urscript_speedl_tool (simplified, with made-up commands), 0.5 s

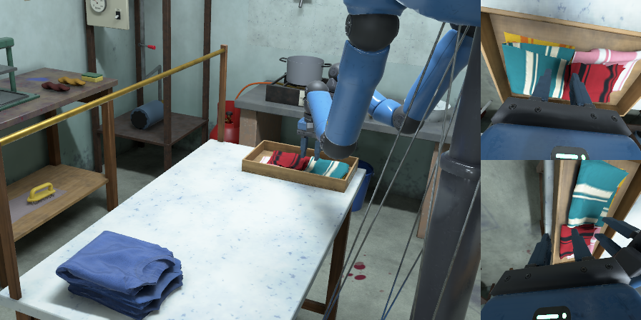R 324 653 1798, -20 95 -22, -9 -24 -97, 41. L 271 687 1680, 1 100 2, -90 0 43, 37. Base. Camera 759, 2 39 92, 100 -5 0

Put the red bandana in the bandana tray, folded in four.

right: speedl(in_tool([0.007, 0.006, -0.032, 0.11, -0.11, -0.05]), a=5)
right: rq_move(115)
left: speedl(in_tool([0.023, 0.000, -0.039, -0.11, -0.05, 0.00]), a=5)
left: rq_move(119)
set_base([0.000, 0.000, 0.000])
